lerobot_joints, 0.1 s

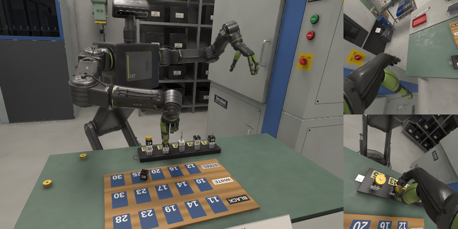R joints 76 35 -84 82 116 -87 -94, 432 -122 82, 0 1 -100, -74 67 0, 22, tips 16 28 124, 24 65 125, 6 65 125, -10 40 66, -21 39 60. L joints 93 65 -62 104 76 -90 35, 502 330 335, 0 0 -100, -100 0 0, 96, tips 15 12 123, 21 -106 124, 4 -106 125, -13 -107 122, -28 -104 102. Torso joints 352. Base. Camera 994 -674 480, -65 68 -34, 71 70 3
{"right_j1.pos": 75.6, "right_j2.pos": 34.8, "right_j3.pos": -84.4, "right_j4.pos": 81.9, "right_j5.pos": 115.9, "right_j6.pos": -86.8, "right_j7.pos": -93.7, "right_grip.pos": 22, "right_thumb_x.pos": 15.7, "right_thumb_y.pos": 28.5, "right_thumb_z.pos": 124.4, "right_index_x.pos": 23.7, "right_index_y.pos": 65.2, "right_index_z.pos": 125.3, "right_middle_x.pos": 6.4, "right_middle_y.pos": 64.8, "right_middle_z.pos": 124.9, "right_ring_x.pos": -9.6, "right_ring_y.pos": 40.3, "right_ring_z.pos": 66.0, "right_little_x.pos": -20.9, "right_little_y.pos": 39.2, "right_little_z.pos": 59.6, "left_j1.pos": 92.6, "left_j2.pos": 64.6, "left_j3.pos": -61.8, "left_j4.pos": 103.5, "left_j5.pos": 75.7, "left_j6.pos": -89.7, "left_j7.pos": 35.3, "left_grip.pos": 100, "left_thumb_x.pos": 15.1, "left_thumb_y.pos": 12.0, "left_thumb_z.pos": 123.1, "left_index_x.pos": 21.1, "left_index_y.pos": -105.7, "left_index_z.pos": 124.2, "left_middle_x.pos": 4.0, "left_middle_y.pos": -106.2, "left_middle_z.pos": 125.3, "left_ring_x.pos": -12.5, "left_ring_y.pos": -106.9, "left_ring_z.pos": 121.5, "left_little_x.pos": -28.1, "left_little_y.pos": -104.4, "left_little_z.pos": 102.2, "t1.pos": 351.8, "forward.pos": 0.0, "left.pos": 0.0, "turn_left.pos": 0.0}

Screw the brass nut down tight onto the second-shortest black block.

{"right_j1.pos": 74.5, "right_j2.pos": 39.9, "right_j3.pos": -83.8, "right_j4.pos": 87.9, "right_j5.pos": 114.7, "right_j6.pos": -77.3, "right_j7.pos": -80.8, "right_grip.pos": 4, "right_thumb_x.pos": 15.6, "right_thumb_y.pos": 39.2, "right_thumb_z.pos": 121.0, "right_index_x.pos": 22.7, "right_index_y.pos": 58.9, "right_index_z.pos": 123.7, "right_middle_x.pos": 6.5, "right_middle_y.pos": 61.3, "right_middle_z.pos": 123.3, "right_ring_x.pos": -9.6, "right_ring_y.pos": 40.3, "right_ring_z.pos": 63.3, "right_little_x.pos": -20.9, "right_little_y.pos": 39.2, "right_little_z.pos": 57.7, "left_j1.pos": 92.6, "left_j2.pos": 64.6, "left_j3.pos": -61.8, "left_j4.pos": 103.6, "left_j5.pos": 75.7, "left_j6.pos": -89.7, "left_j7.pos": 35.4, "left_grip.pos": 100, "left_thumb_x.pos": 15.1, "left_thumb_y.pos": 12.0, "left_thumb_z.pos": 123.1, "left_index_x.pos": 21.1, "left_index_y.pos": -105.7, "left_index_z.pos": 124.2, "left_middle_x.pos": 4.0, "left_middle_y.pos": -106.2, "left_middle_z.pos": 125.3, "left_ring_x.pos": -12.5, "left_ring_y.pos": -106.9, "left_ring_z.pos": 121.5, "left_little_x.pos": -28.1, "left_little_y.pos": -104.4, "left_little_z.pos": 102.2, "t1.pos": 351.9, "forward.pos": 0.0, "left.pos": 0.0, "turn_left.pos": 0.0}
